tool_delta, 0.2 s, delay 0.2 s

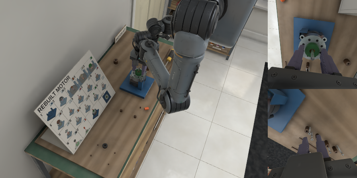R 150 984 1045, 0 100 0, -42 0 91, 22. L 86 948 901, -1 100 0, -88 0 48, 44. Base. Camera 1087, 5 78 63, 100 -6 0

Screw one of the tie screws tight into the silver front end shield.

R508493500500500500500 L516498459500500502493 B500500500
